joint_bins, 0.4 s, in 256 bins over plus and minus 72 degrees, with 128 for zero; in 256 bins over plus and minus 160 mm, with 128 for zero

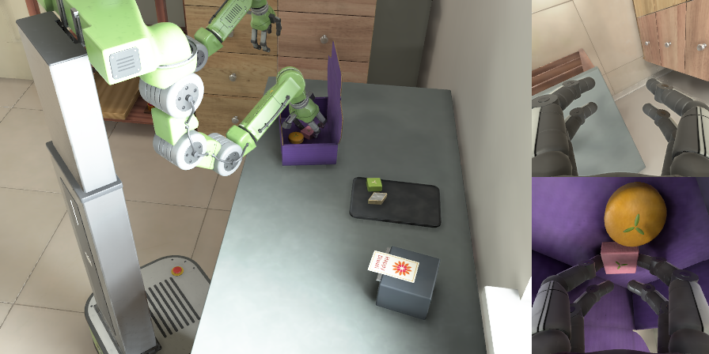R joints -14 1 36 77 146 106 57, 608 -66 29, 44 11 -89, -23 97 0, 36, tips 18 -26 147, 18 26 147, -18 17 145, -18 -17 145. L joints 8 32 30 62 126 129 -31, 688 311 152, 33 17 -93, 83 42 37, 62, tips 18 39 147, 18 -39 146, -18 -39 146, -18 39 146. Torso joints 686. Base. Camera -381 -1312 1208, 41 63 -66, 84 -55 -1

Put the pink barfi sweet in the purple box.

128 128 128 128 128 128 128 79 128 123 129 128 137 130 128 129 128 128 127 128 128 128 128 128 128 128 128 126 128 128 128 128 128 128 128 128 128 128 128 128 128 128 128 128
